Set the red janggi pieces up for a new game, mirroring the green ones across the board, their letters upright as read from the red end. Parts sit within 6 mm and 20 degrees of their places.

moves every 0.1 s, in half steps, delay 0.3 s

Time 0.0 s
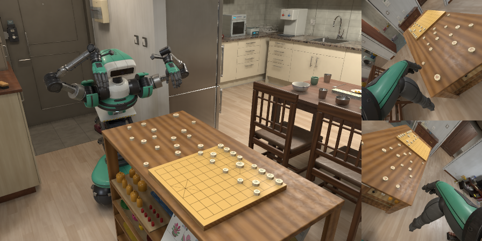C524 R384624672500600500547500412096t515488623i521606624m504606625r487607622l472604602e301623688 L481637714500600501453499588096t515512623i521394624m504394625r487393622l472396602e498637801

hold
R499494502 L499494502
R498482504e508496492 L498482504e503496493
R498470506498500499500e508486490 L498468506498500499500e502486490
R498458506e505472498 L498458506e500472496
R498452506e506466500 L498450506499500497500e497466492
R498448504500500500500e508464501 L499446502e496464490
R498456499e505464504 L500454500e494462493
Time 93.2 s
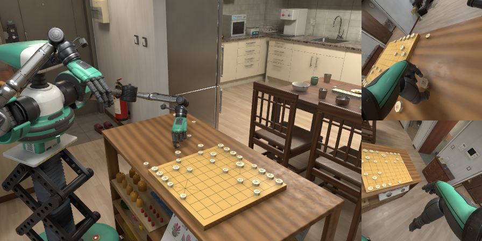C524 R427580481500600500593500463096t515488623i521606624m504606625r487607622l472604602e354584445 L491684592500600500519500598027t515483624i515424625m507456575r490460566l479461560e423631650

hold
Lt500496500i500505500
L499500497
Lt500496500i500505500
Lt500497500i500505500
Lt500497500i500505500
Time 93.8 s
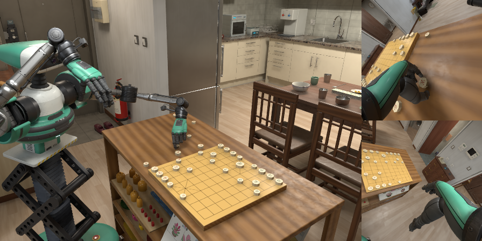C524 R427580481500600500593500463096t515488623i521606624m504606625r487607622l472604602e354584445 L491685592500600500519500598026t515482624i515425625m507456575r490460566l479461560e423631650

Li500505500
Lt500497500i500505500
L500496500t500497500i500505500
L500484500t500499500i500502499
L500468500t500494499i501507498m500500498r500500499l500500499
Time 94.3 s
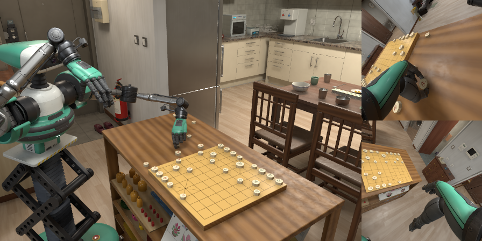C524 R427580481500600500593500463096t515488623i521606624m504606625r487607622l472604602e354584445 L491685592500600500519500598017t515477624i515433625m507456575r490460566l479461560e423631649

L497456501t501489498i502511497m500500497r500500497l500500497
L497452501t501487497i502511497m500500497
L498450499t501486497i502512497m500500497r500500497l501500497
L498454499m500500497r500500497l501499498
L500470500m500500497r500500497l501499498
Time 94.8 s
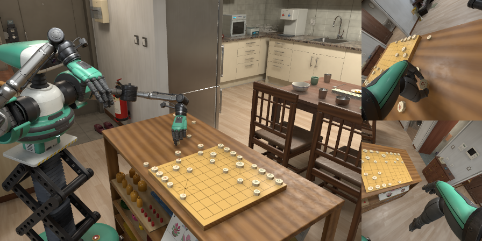C524 R427580481500600500593500463096t515488623i521606624m504606625r487607622l472604602e354584445 L491679592500600500519500598015t515476624i515436625m507456573r490460565l479461559e423630650

Lm500500497r500500497l500500498
hold
Lm500500497r500499497l500500498
hold
Lm500500497l500499498 B503498500
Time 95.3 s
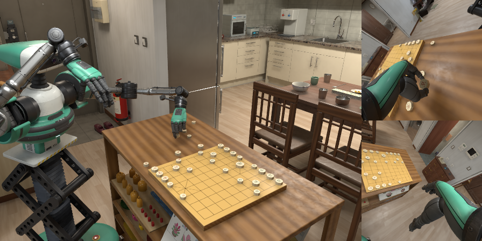C524 R427580481500600500593500463096t515488623i521606624m504606625r487607622l472604602e354584445 L491670592500600500519500598014t515475624i516436625m507456568r490460560l479460555e424627651

B509494500
Lt502487497m500499498r499499499 B516489500
B521485500
Lr500499499l500499499 B526482500
B531479500
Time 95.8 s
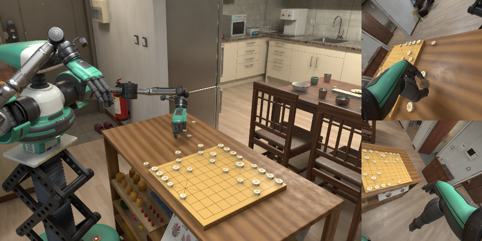C524 R428579479501600500593499463096t515488623i521606624m504606625r487607622l472604602e355584443 L492670590500600499519501598014t515475624i516436625m507456564r490459557l479459552e425627649

B534477500
Lr499498499 B536475500
B537474500
B537475500
B536476500
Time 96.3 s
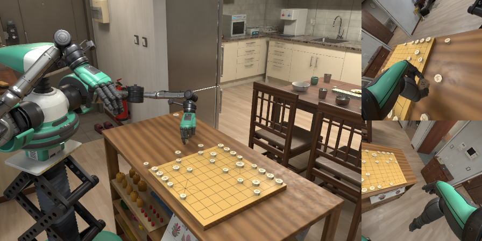C524 R440580462500600500593500463096t515488623i521606624m504606625r487607622l472604602e365584428 L503670573500600499519501598015t516475624i516436626m507455563r490458556l478458551e435627634

B534477500
B530479500
B525483500
B520486500
B514490500
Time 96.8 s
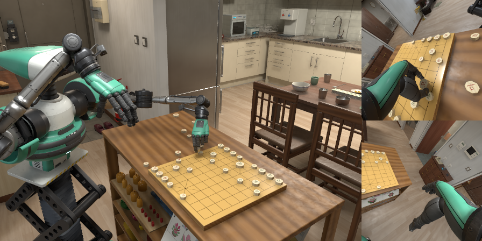C524 R453580442500600500593500463096t515488623i521606624m504606625r487607622l472604602e378584408 L517670553500600500519500598015t516475624i516436626m507455563r490457555l478458551e448627614

B507495500
hold
hold
hold
hold
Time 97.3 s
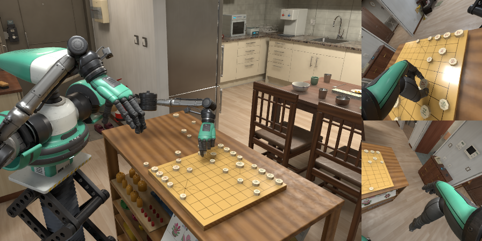C524 R459580434500600501593500463096t515488623i521606624m504606625r487607622l472604602e385584399 L522670545500600500519500598015t516475624i516436626m507455563r490457555l478458551e455627605

hold
hold
hold
hold
L499498487500492500500
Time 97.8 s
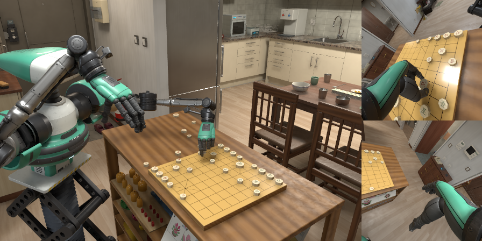C524 R459580434500600500593500463096t515488623i521606624m504606625r487607622l472604602e385584399 L522670545500600500519500598015t516475624i516436626m507455563r490457555l478458551e455627605

L503498467500480500500
L505496437500464500500
L506494412500448500500
L506494396500438500500
L508492386498434499500
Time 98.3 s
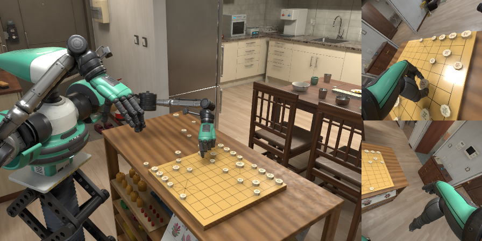C524 R458580435500600500593500463096t515488623i521606624m504606625r487607622l472604602e385584399 L522670541500600500509500600015t516475624i516436626m507455563r490457555l478458551e455627605

L508496382498432499500
L508498382498430499500
L510502383498430499500
L510504383499430497500e535504411
L510506383499430497500e532502392
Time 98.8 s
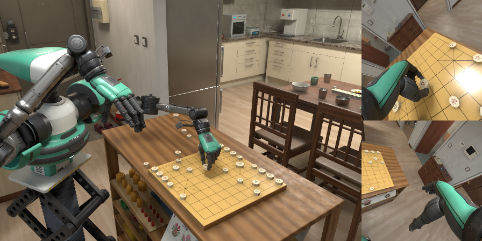C524 R458580435500600500593500463096t515488623i521606624m504606625r487607622l472604602e385584399 L524669512499600501451499587015t516475624i516436626m507455563r490457555l478458551e458629598

L511508385499432497500e524504376
L509508400499440497500e514500378
L505510420501452498500
L504506450501470498500
L501504477501486498500
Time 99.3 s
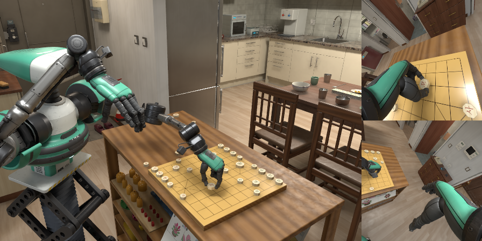C524 R458580434500600500593500463096t515488623i521606624m504606625r487607622l472604602e385584399 L526671480499600499409499541015t516475624i516436626m507455563r490457555l478458551e466631572

hold
L501500498500498500500
hold
hold
hold
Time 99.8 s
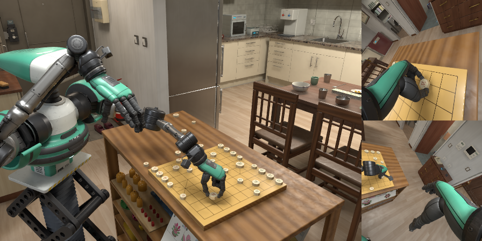C524 R458580435500600500593500463096t515488623i521606624m504606625r487607622l472604602e385584399 L527672471500600500403500523015t516475624i516436626m507455563r490457555l478458551e466630556

hold
L504508500
L510518498
L508524497
L501526498
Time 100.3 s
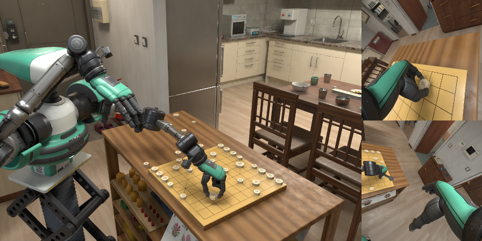C524 R458580434500600500593500463096t515488623i521606624m504606625r487607622l472604602e385584399 L527672471500600500403500522015t516475624i516436626m507455563r490457555l478458551e466630555

L498522499
L500512500
L500504500
hold
hold
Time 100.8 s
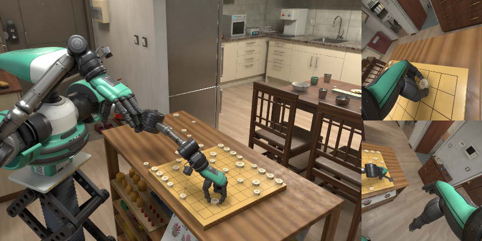C524 R458580434500600500593500463096t515488623i521606624m504606625r487607622l472604602e385584399 L528678470500600500403500523015t516475624i516436626m507455563r490457555l478458551e465632554

L499502502t500494499i500506498
Lt500501500i500501500
Li500499500
L500500500t500501500i500498500
Lt500502500i500497500
L500496500t500502500i500497500
L500484500t500506500i500490500m500501504r500502504l500501503
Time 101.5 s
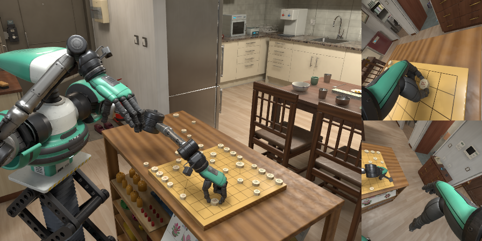C524 R458580434500600500593500463096t515488623i521606624m504606625r487607622l472604602e385584399 L528679470500600500403500523017t515477624i515435626m507455563r490457555l478458551e465633554

L499470502t500504500i500492500m500500506
L488468512498508499500t500501500i500495500m499500506r500502507l501502506
L474472526497518501500m499500506r500500504l500501503
L454480553495532502500m500501505r500500504l500500503e501504596
L435488573492548503500l500500502
L421494586494558504500i500501500r500500502
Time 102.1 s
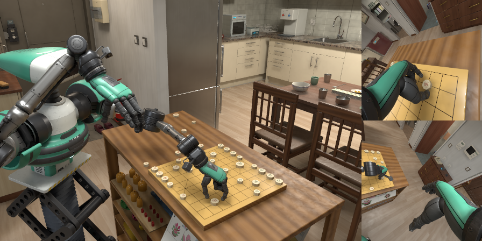C524 R458580434500600500593500463096t515488623i521606624m504606625r487607622l472604602e385584399 L527674471500600499403500525027t515482624i515425625m507455569r490459560l478460555e466632556

L415492590493560506500m500500501r500500502
L414494592492562508500l501500501
L414496592494562510500r500501501
L415498590495562511500
L416498588495564511500l500501501
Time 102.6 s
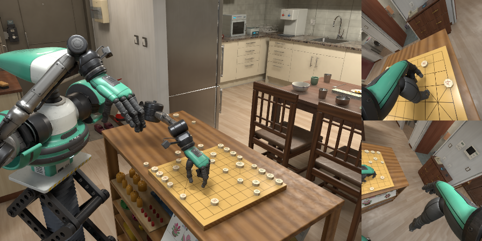C524 R458580435500600500593500463096t515488623i521606624m504606625r487607622l472604602e385584399 L510670490496600494422501563025t515481624i515426625m507456574r490459565l478460558e462633588

L417500589496564514500
L417502589498562514500
L417504589499562513500
L416506588499562513500
L416506587501562513500
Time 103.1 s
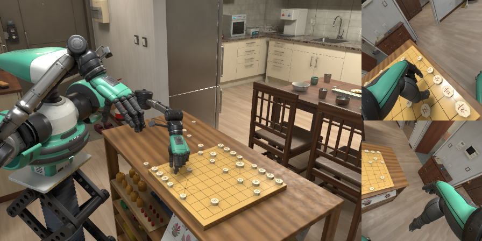C524 R458580435500600500593500463096t515488623i521606624m504606625r487607622l472604602e385584399 L487670515484599495470500595025t515481624i515426625m506456574r490460566l478461560e447626614

L419508585503562514500
L430508575504554512500
L442508561502544510500
L462518538504528506500
L482530518503514503500
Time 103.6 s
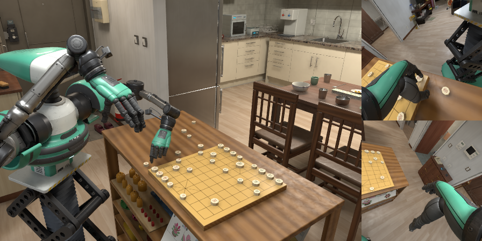C524 R458580434500600500593500463096t515488623i521606624m504606625r487607622l472604602e385584399 L465671540475597507526500596025t515481624i515426625m506456574r490460566l478461560e436617625

L493530506
L499522502
L500510500
L500504500
hold
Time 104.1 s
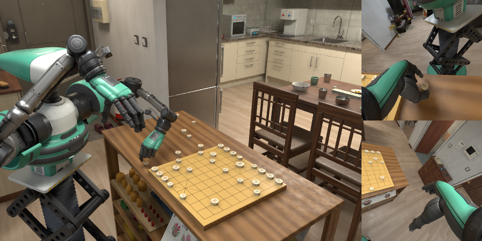C524 R458580434500600500593500463096t515488623i521606624m504606625r487607622l472604602e385584399 L456677550473595515548500588025t515481624i515426625m506456574r490460566l478461560e433615627

hold
hold
L503512497500496500500
L508526492500494500500
L505528493
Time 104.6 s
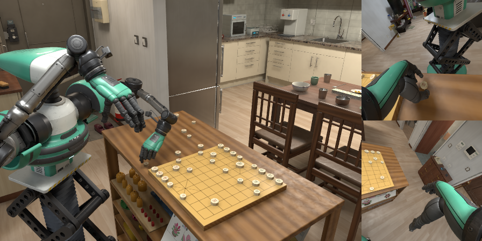C524 R458580434500600500593500463096t515488623i521606624m504606625r487607622l472604602e385584399 L456679550473595515548500588025t515481624i515426625m506456574r490460566l478461560e433616627

L501522498
L500514500
L500508500
L500504500
hold
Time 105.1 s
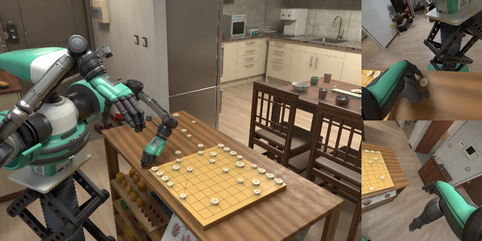C524 R458580434500600500593500463096t515488623i521606624m504606625r487607622l472604602e385584399 L457685549472595514545500589025t515481624i515426625m506456574r490460566l478461560e434619626

Li499499500
Lt499499500
Lt499497500i499502500
L498502499500498500500t499495500i499505500
L499500497i500505500
Lt500495500i500505500
L500500500t500496500i500506500
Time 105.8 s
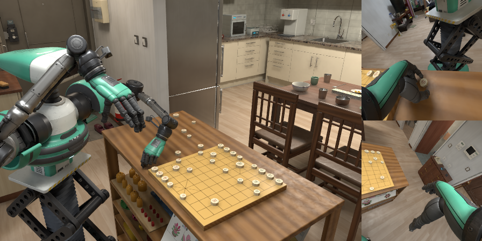C524 R458580434500600500593500463096t515488623i521606624m504606625r487607622l472604602e385584399 L457685548473595514545500589024t515481624i515427625m506456574r490460566l478461560e434619626

Lt500496500i500505500
Lt500496500i500506500
Lt500496500i501506500
Lt500496500i501506500
Lt500498500i501504499
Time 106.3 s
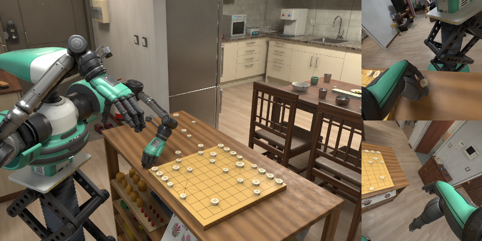C524 R458580434500600500593500463096t515488623i521606624m504606625r487607622l472604602e385584399 L457685548472595514545500589014t515474624i515434626m507456574r490460566l478461560e434619626

L499498502t500493498i501508497m500500499r500500499l501500499
L499486502t501488497i502512496m500500497r500500497l501500497
L501468498t501490497i501509497
L511450489500494500500t500494499i500505499m500500497r500500497l501500497
L524440478500484500500m500500497r500500497l501499497
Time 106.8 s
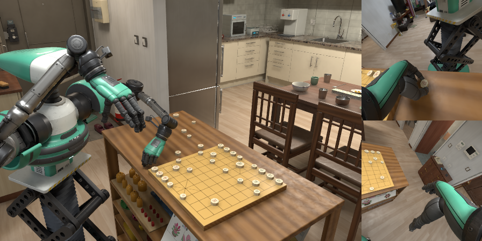C524 R458580434500600500593500463096t515488623i521606624m504606625r487607622l472604602e385584399 L456684548472595514545500589010t515472625i516438625m507456574r490460565l479461559e434619626

L548452457500472500500t501494499m500500497e521508487
L568470440500460500500m500500497r500499498l500499498
L584484429500452500500t501494498i501506498m500500497r500499498
L589492422498448499500t501492498i501508498m500500497l500499499
L589492420498446499500t501491497i502509497m500500497r500499498l500499498
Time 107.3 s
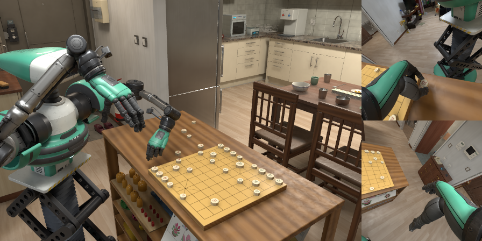C524 R458580435500600500593500463096t515488623i521606624m504606625r487607622l472604602e385584399 L464672541471595509530500595010t515472625i515437626m507456569r490460561l479460555e436618625

L589492420498446499500t501490497i502510497r500499498
L589496420499446497500t501489497i502511497m500499498r500499498l500499498e542518450
L591498421499444497500t501487497i501512496r500499498
L591498421499444497500
L589500420499446497500m500500499r500499499
